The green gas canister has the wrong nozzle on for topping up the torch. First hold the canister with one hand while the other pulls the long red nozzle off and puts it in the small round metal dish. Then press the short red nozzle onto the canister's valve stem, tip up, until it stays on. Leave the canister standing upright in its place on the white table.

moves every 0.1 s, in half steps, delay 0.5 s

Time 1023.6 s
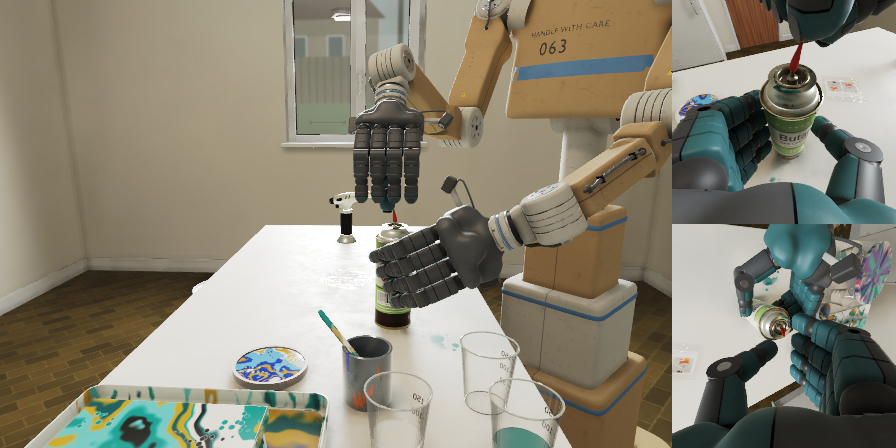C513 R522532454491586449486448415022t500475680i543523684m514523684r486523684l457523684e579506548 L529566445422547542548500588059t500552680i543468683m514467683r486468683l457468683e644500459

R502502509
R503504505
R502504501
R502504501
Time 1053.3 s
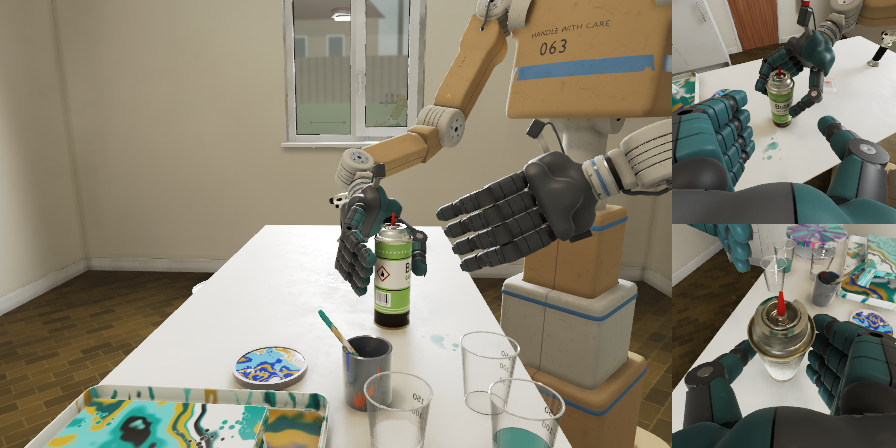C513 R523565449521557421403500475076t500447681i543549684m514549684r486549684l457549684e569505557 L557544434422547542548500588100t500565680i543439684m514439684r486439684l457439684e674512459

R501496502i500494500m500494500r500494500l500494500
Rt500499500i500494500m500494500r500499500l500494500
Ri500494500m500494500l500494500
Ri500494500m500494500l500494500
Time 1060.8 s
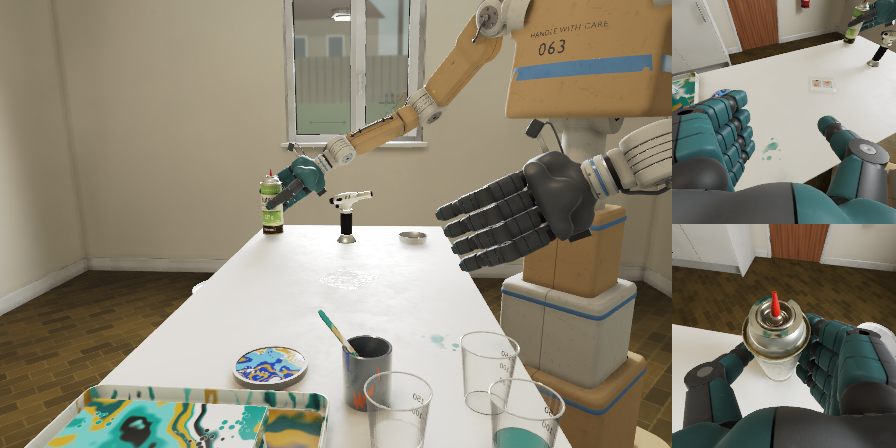C513 R448561611418557492490500599058t500448680i543532684m514532684r486532684l457532684e575490643 L557544434422547542548500588100t500565680i543439684m514439684r486439684l457439684e674512458

R504506499
R504508499
R504508499
R504506499
R502502499
R502504501
R504506501
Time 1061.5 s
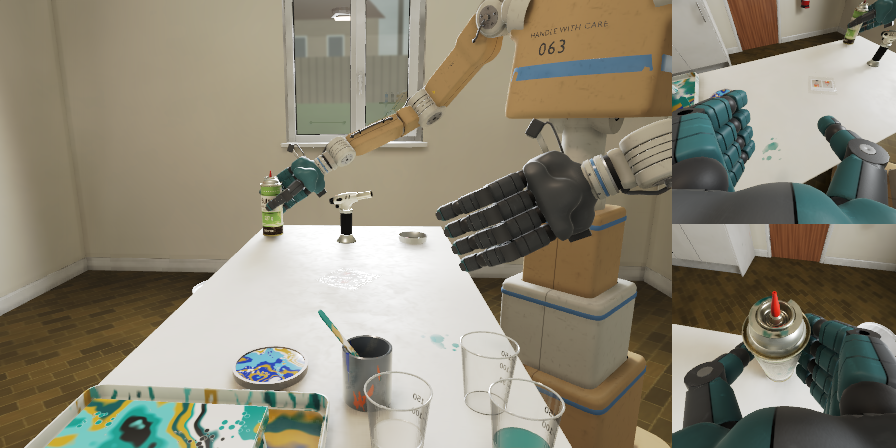C513 R448562611418557492490500599058t500448680i543532684m514532684r486532684l457532684e575491642 L557544434422547542548500588100t500565680i543439684m514439684r486439684l457439684e674512458

R504506501
hold
hold
hold
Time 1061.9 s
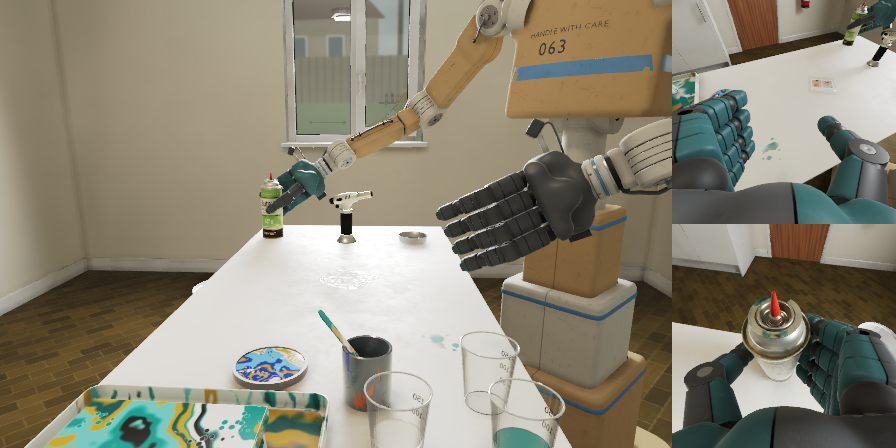C513 R448564611418557492490500599058t500448680i543532684m514532684r486532684l457532684e575492640 L557544434422547542548500588100t500565680i543439684m514439684r486439684l457439684e674512458

hold
R502502501t500515498i500494498m500493498r500494498l500494498
R502496501t500499500i500499500m500499500r500499500l500499500
Ri500501500m500501500r500501500l500501500
Rt500499500i500502500m500502500r500502500l500502500
Rt500499500i500503500m500503500r500503500l500503500
Rt500498500i500503500m500503500r500503500l500503500
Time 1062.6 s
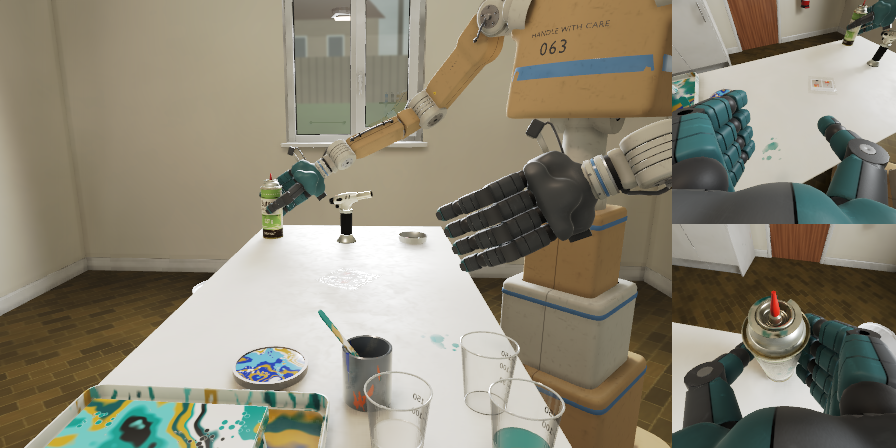C513 R448564611418557492490500599058t500448680i543532684m514532684r486532684l457532684e575493640 L557544434422547542548500588100t500565680i543439684m514439684r486439684l457439684e673512458

Rt500492501i500512500m500512500r500514500l500512500
Rt500484501i500521500m500521500r500523500l500521500
Rt500481501i500524500m500524500r500525500l500524500
R504494499t500485500i500520500m500520500r500520500l500520500
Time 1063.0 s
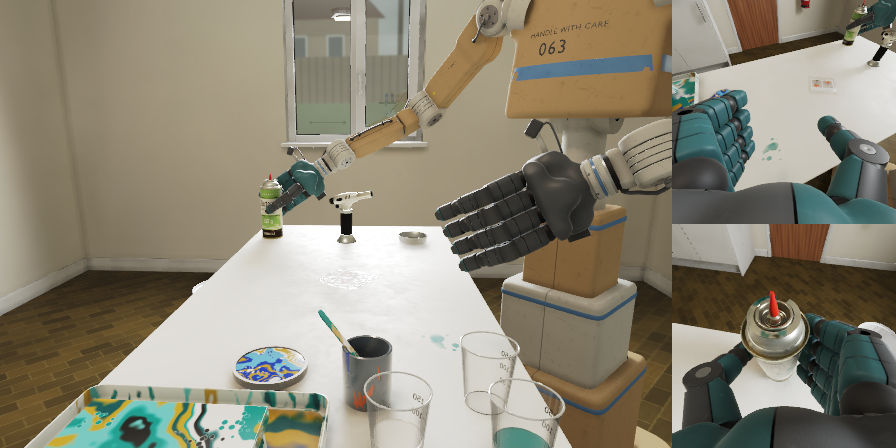C513 R448564611418557492490500599062t500445680i543533684m514533684r486533684l457533684e575492640 L557544434422547542548500588100t500565680i543439684m514439684r486439684l457439684e674512458

R507490496t500492499
R514486495t500498499
R522480496t500502499
R527474499501500496500t500504500
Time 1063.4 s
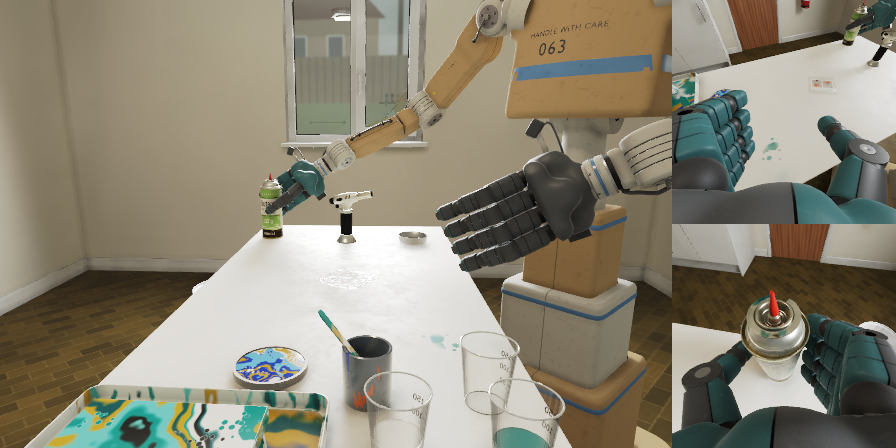C513 R448564611418557492490500599078t500440681i543544684m514544684r486544684l457544684e575492640 L557544434422547542548500588100t500565680i543439684m514439684r486439684l457439684e674512458

R539460502500500494500t500504500
R548448505501500490500t500504500
R554442507502500486500
R551436504500498484500
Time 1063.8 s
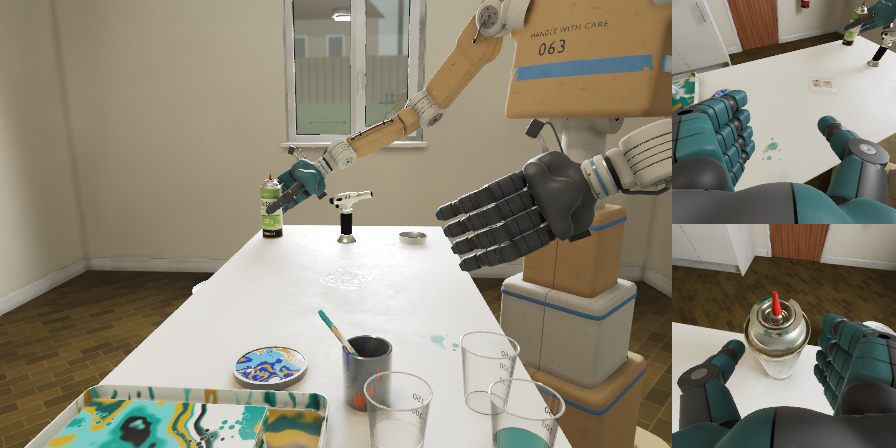C513 R449563610418557492490500600110t500427681i543563684m514563684r486563684l457563684e576492641 L557544434422547542548500588100t500565680i543439684m514439684r486439684l457439684e674512458

R546432505501498480500
R542430505501498473500
R540430505502498471500
R540430505504500472500
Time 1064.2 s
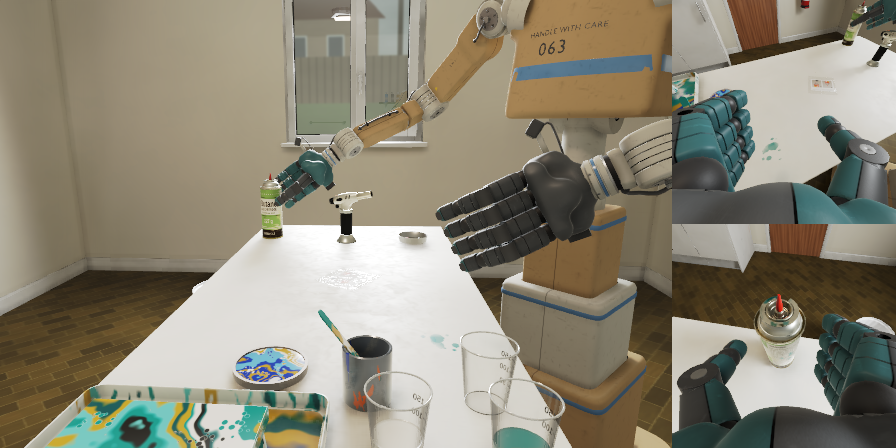C513 R457556611421561493491500600107t500430680i543563684m514563684r486563684l457563684e579485650 L557544434422547542548500588100t500565680i543439684m514439684r486439684l457439684e674512458

R536436504503500474500
R531446502502498478500
R518466501
R508484502501500496500
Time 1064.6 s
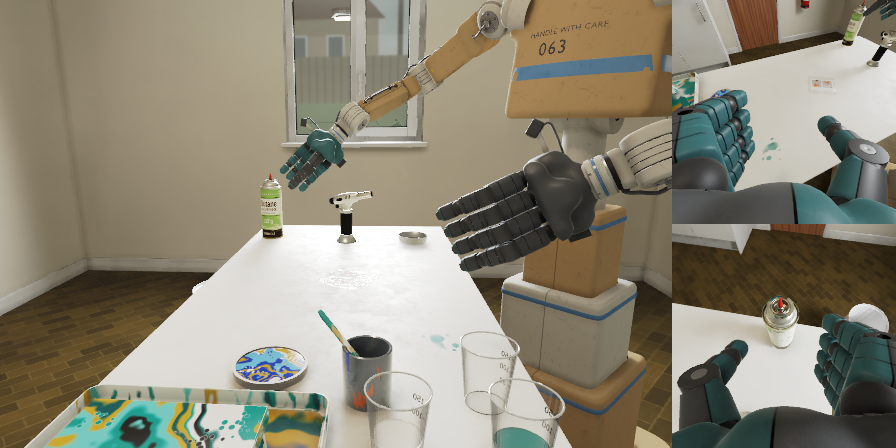C513 R467543612431572493490500600105t500432680i543563684m514563684r486563684l457563684e575462661 L557544434422547542548500588100t500565680i543439684m514439684r486439684l457439684e674512458

R505492504
hold
hold
hold
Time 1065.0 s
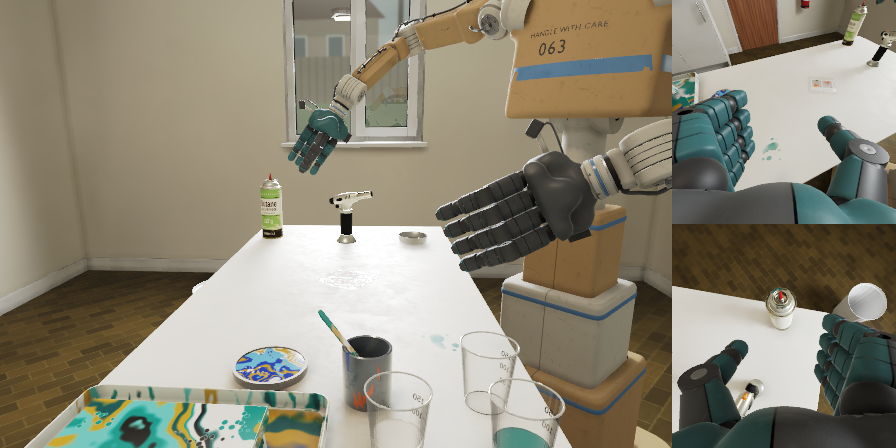C513 R474531612445583494490501599105t500432680i543563684m514563684r486563684l457563684e564430661 L557544434422547542548500588100t500565680i543439684m514439684r486439684l457439684e674512458

hold
R506492502500500500500
hold
hold
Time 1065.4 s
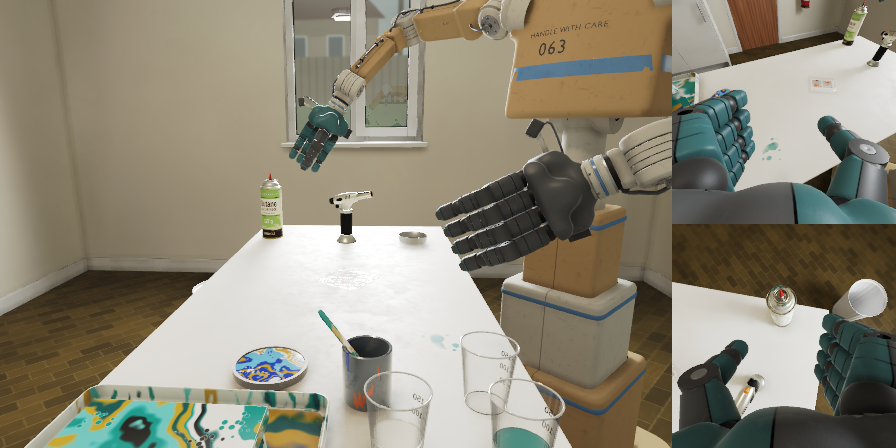C513 R475530612447584494490500599105t500432680i543563684m514563684r486563684l457563684e562426659 L557544434422547542548500588100t500565680i543439684m514439684r486439684l457439684e674512458

hold
hold
hold
hold
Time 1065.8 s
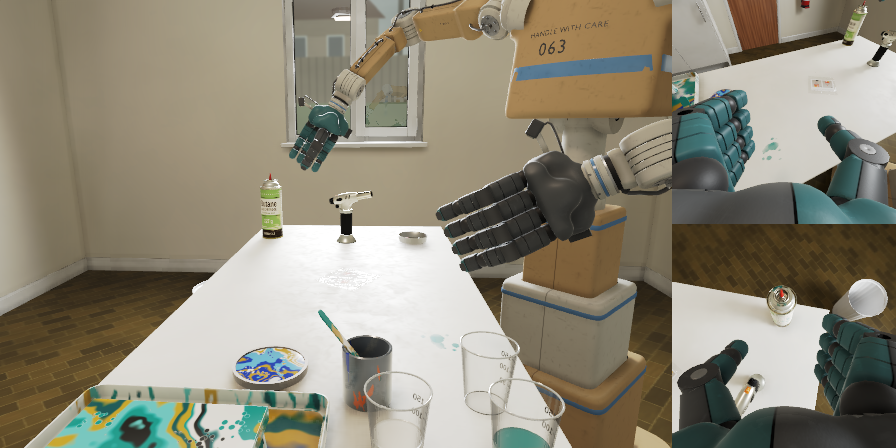C513 R475530612447585494490500599105t500432680i543563684m514563684r486563684l457563684e562426659 L557544434422547542548500588100t500565680i543439684m514439684r486439684l457439684e674512458

hold
hold
hold
hold
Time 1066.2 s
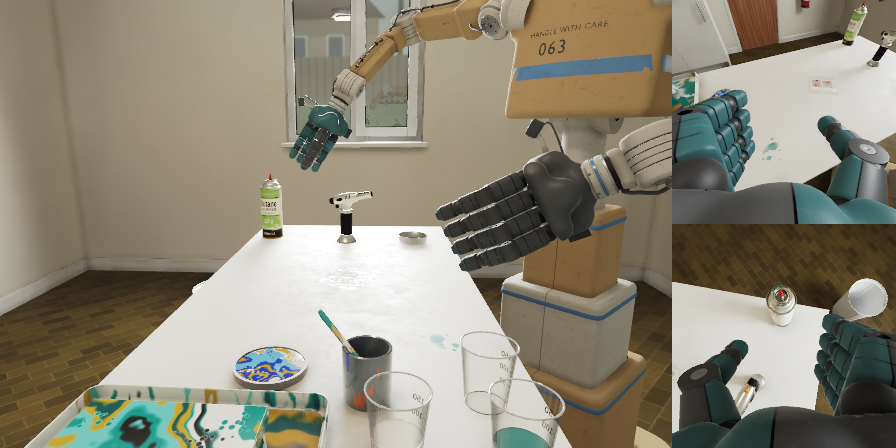C513 R475530612447585494490500599105t500432680i543563684m514563684r486563684l457563684e562425659 L557544434422547542548500588100t500565680i543439684m514439684r486439684l457439684e674512458

hold
hold
hold
hold
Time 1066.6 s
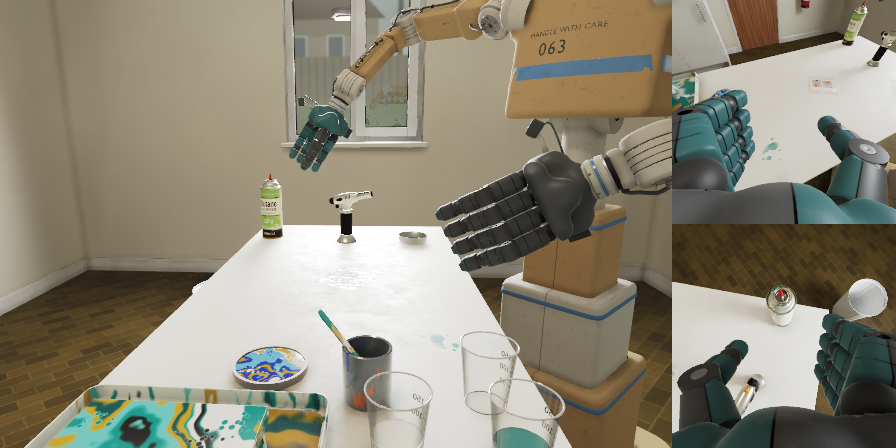C513 R475530612447585494490500599105t500432680i543563684m514563684r486563684l457563684e562425659 L557544434422547542548500588100t500565680i543439684m514439684r486439684l457439684e674512458

done
